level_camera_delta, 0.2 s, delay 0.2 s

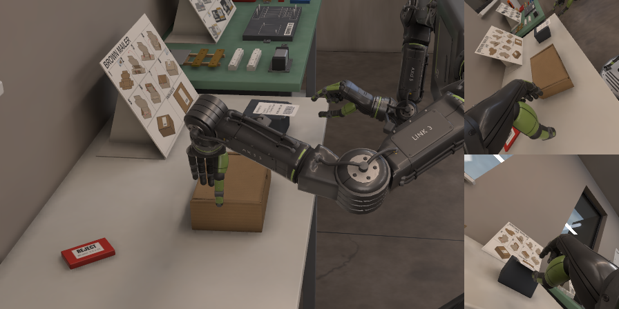R 202 824 1881, -88 41 24, -40 -91 10, 18, tips 15 24 125, 15 70 125, 7 44 74, -10 40 66, -22 39 60. L -56 765 1348, 1 100 -6, 8 -6 -99, 75, tips 15 -1 124, 21 -92 126, 4 -92 125, -12 -92 122, -28 -92 108. Base. Camera 1724, -2 45 89, 100 4 0

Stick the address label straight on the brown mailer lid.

R504501511500501500501t500500500i500500500m500500500r500500500l500500500 L498504500497501501499t500500500i500501500m500500500r500500500l499499499 B500500500
